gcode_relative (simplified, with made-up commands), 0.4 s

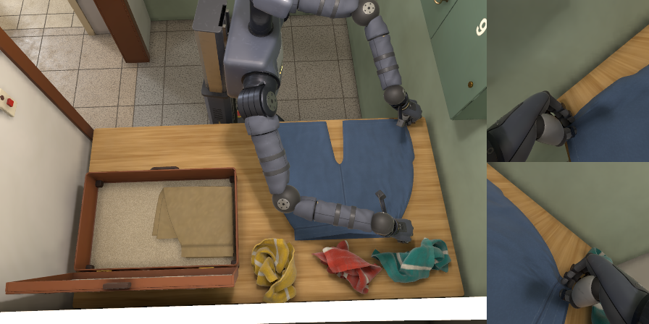R 608 -489 18, 1 0 -100, 99 16 1, 8, tips 14 34 125, 21 56 126, 4 57 126, -12 57 122, -28 58 109. L 649 -46 17, 0 0 -100, -99 -13 0, 6, tips 15 -34 125, 21 -55 126, 4 -55 126, -12 -57 122, -28 -59 109. Base. Camera 131 -814 1402, -7 35 -94, 99 14 -2

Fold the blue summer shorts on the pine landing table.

T1 G91 G1 X-4.1 Y-0.4 Z0.5 A0.1 B0.4 C0.0 S0.0
T1 M100 (thumb) 0.0 2.4 -0.7
T1 M100 (index) -0.5 -1.2 -0.7
T1 M100 (middle) 0.0 -6.1 -0.5
T1 M100 (ring) -0.1 -7.8 0.2
T1 M100 (little) 0.7 -7.4 0.1
T2 G91 G1 X-3.2 Y-0.9 Z0.2 A0.0 B0.0 C0.0 S0.0
T2 M100 (thumb) 0.0 0.4 -0.7
T2 M100 (index) 0.1 4.7 -1.6
T2 M100 (middle) 0.0 6.3 -0.2
T2 M100 (ring) 0.0 7.1 0.1
T2 M100 (little) -0.3 7.9 0.1
